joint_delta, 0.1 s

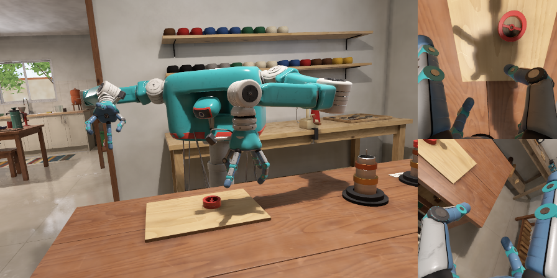R joints 40 82 -33 137 56 -50 133, 460 -245 216, 70 41 -58, 51 -86 1, 69, tips 0 -42 123, 96 0 109, 0 41 123, -94 0 111. L joints 66 49 -56 93 -102 94 -52, 506 227 93, 4 -1 -100, -27 -96 0, 68, tips 0 41 123, 92 0 112, 0 -40 123, -92 0 112. Torso joints 430. Base. Camera 1135 363 319, -92 -34 -18, -33 94 -7

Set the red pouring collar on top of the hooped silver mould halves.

R500500500500500500500501t500501500i500500500m500500500r497500497 L524428476465485490484500t500500500i504500496m500500500r496500496 B500500500
